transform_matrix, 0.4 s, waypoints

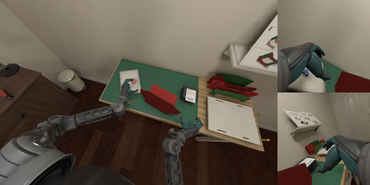R 469 -210 159, 89 11 -45, 28 -90 33, 72, tips 15 3 124, 23 90 125, 6 90 125, -10 40 66. L 523 226 161, 83 -33 -45, -50 -80 -34, 71, tips 15 -4 125, 24 -90 125, 7 -90 125, -10 -40 66. Base. Camera 215 29 771, 39 20 -90, 46 -89 0
right matrix: 0.368 0.276 0.888 0.469 0.419 -0.902 0.107 -0.210 0.830 0.333 -0.448 0.159; gripper: 0.072; thumb: 0.015 0.003 0.124; index: 0.023 0.090 0.125; middle: 0.006 0.090 0.125; ring: -0.010 0.040 0.066
left matrix: 0.244 -0.501 0.830 0.523 -0.503 -0.797 -0.333 0.226 0.829 -0.337 -0.447 0.161; gripper: 0.071; thumb: 0.015 -0.004 0.125; index: 0.024 -0.090 0.125; middle: 0.007 -0.090 0.125; ring: -0.010 -0.040 0.066
base: 0.000 0.000 0.000

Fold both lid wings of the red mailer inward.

right matrix: 0.368 0.277 0.888 0.504 0.420 -0.901 0.107 -0.193 0.830 0.333 -0.448 0.161; ring: -0.010 0.041 0.066
left matrix: 0.244 -0.502 0.830 0.551 -0.503 -0.797 -0.334 0.202 0.829 -0.336 -0.447 0.161; gripper: 0.072; thumb: 0.015 -0.003 0.125
